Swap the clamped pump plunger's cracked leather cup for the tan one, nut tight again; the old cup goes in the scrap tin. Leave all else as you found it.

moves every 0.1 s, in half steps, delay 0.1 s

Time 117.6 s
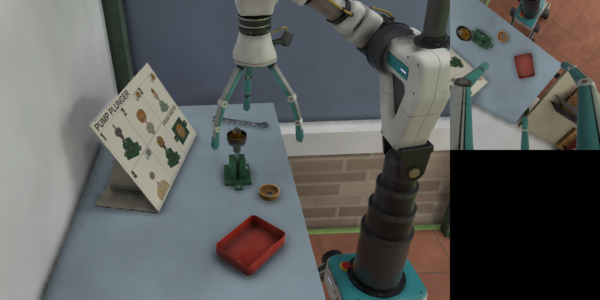C534 R511613446500600500511500401175t500404700i583548700m417548700e531555535

R502502498
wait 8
R504502503500504500500
R501510523500518500500t500506500i495497500m505497500
R498520549500540500500t500512500i490494500m510494500
R493532582500568500500t500512500i490494500m510494500e490480586
R489540612500592500500t500511500i491495500m509495500e495472613
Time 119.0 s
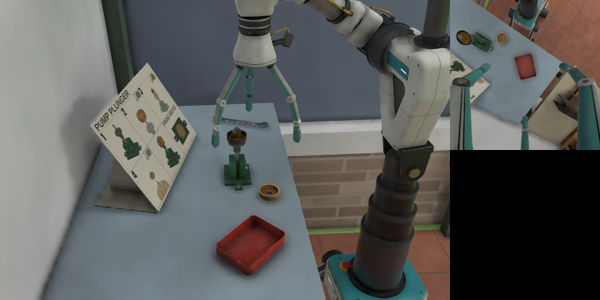C534 R511614449500600500503500400167t500410700i578545700m422545700e531555538

R489546631500608500500t500511500i490495500m510495500e504468628
R489550641500614500500t500511500i490495500m510495500e511470633
R489554643500616500500t500511500i491495500m509495500e518474630
R489552643500618498500t500511500i491494500m509494500e525476626
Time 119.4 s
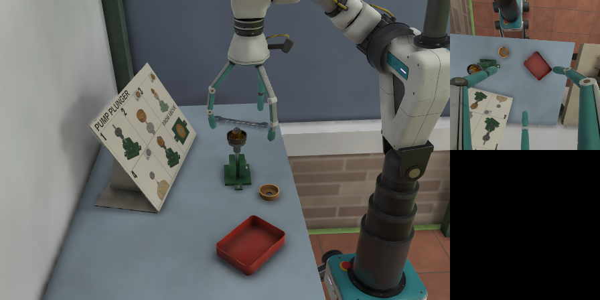C534 R509621468500600499451499413137t500426700i565538700m435538700e531550557

R489552641500618498500t500511500i491494500m509494500e532476619
R489552639502618498500t500511500i490494500m510494500e538480612
R489554639502618500500t500511500i490494500m510494500e543482609
R489552639502618500500t500511500i490494500m510494500e545486605
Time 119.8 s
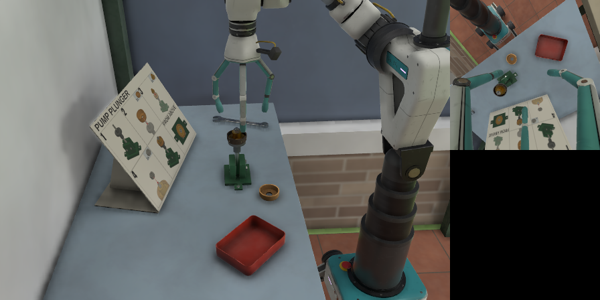C534 R507629491500600499408500460110t500440700i554531700m446531700e536546577

R489550632500612500500t500511500i490494500m510494500e547490598
R491546621500602500500t500512497i490494500m510494500e546494585
R495536595500582500500t500512487i490494491m510494491
R496526569502560500500t500512478i489494481m511494481
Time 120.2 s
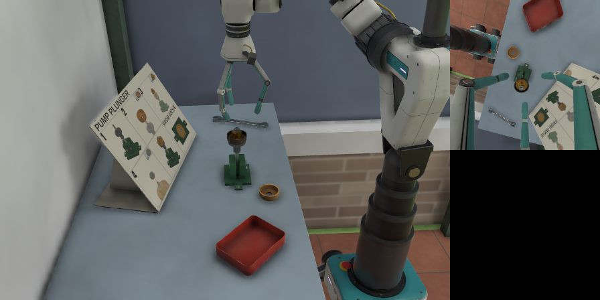C534 R505636510500600500401500514085t500452700i543524700m457524700e543544593

R498516538502536500500t500512472i490494470m510494470
R500508518t500511481i491495477m509495477
Rt500510490i492495487m508495487
Rt500509498i491495497m509495497
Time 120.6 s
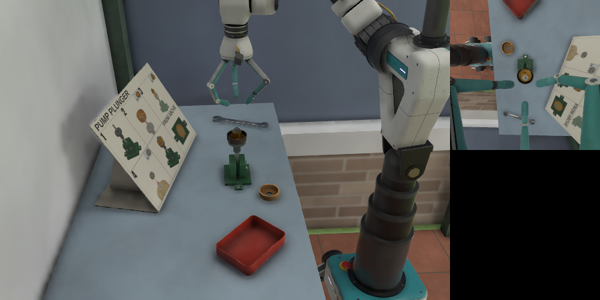C534 R504640521500600500411500546046t500471670i526515671m474515671e547544599

Rt500511499i490495499m510495499
Rt500505500i495498500m505498500
Rt500504500i495497500m505497500
Rt500504498i494496497m506497497
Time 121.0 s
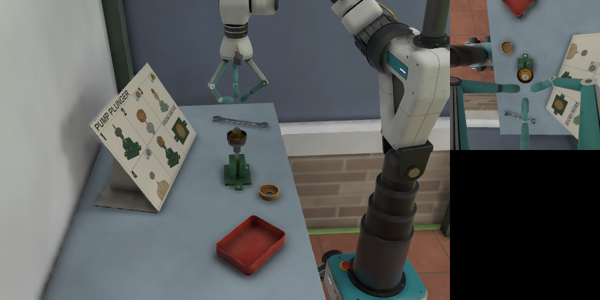C534 R504640522500600500411500546022t500483667i515509668m485509668e547544599

R503502496t500502500i498499500m502499500
R505502495t500504499i496498498m504497498
Rt500499502i502501502m498501502
R505502497t500499501
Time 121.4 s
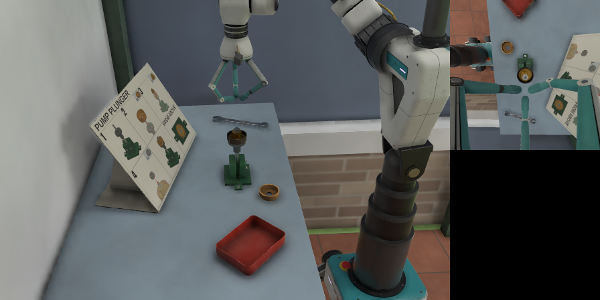C534 R504640522500600500411500546015t500486667i512507667m488507667e547544599

Ri502501501
hold
hold
R502510498500518500500
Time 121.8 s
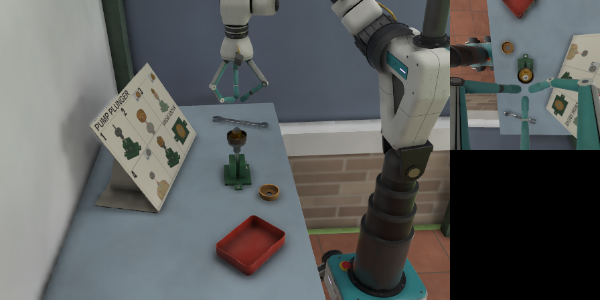C534 R504640521500600500411500546017t500485668i513507667m487508668e547544599

R500518498500540500500
R500532498500570500500e492506498
R500542498500594500500
R500554500500608500500
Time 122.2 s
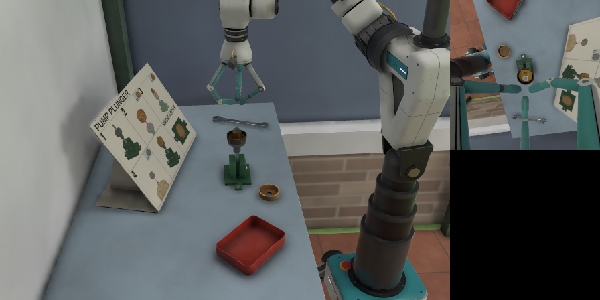C534 R504643521500600500425500566017t500485668i513507667m487508668e546543598

R500558500500614500500
R500568498500606500500e499482465
R502572498500592500500
R502568498500564500500
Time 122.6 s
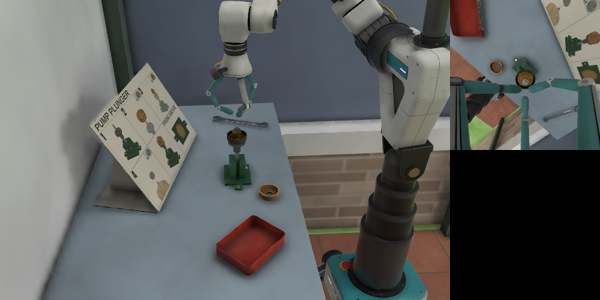C534 R504653522501600500475500597017t500485668i513507667m487508668e546542594

R502556498500538502500
R502538498
hold
R502508498
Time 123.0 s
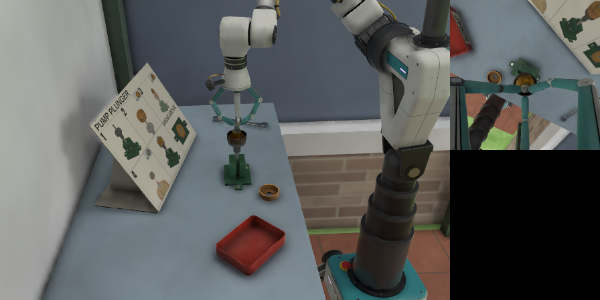C534 R503661522500600500496500600017t500485668i513507667m487508668e544541589

hold
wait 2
R502506498
R502510498
R502514500
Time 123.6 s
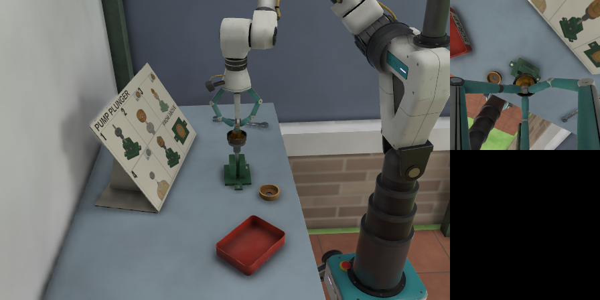C534 R503662522500600500497500600017t500485668i513507667m487508668e544541589

R500514500
R500514498
R502516498
R502516498
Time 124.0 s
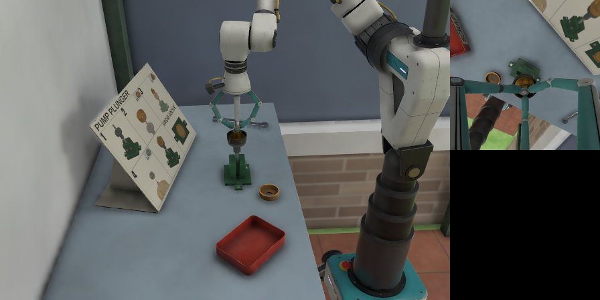C534 R503664522500600500497500600017t500485668i513507667m487508668e543542588

R502516498
R502516498
R502516498
R502500498
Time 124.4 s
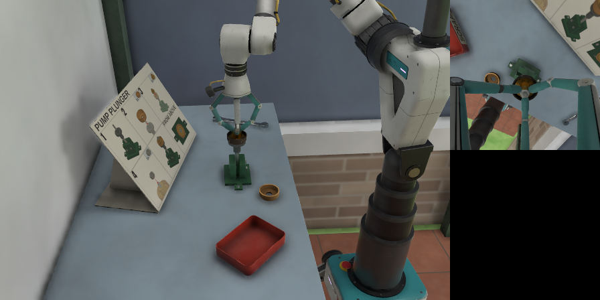C534 R503666522500600499497500600017t500486667i513507667m487508668e542543588

Rm500499500
hold
Rt500499501
Rt500499501
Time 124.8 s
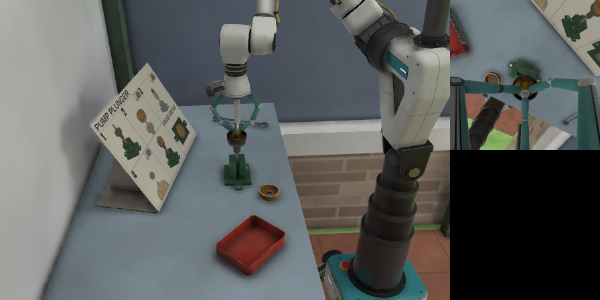C534 R503666522500600500497500600017t500486667i513507667m487508667e542543588

hold
Rt500499501
R502500498
R502498498t500499501
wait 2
Rt500500499
hold
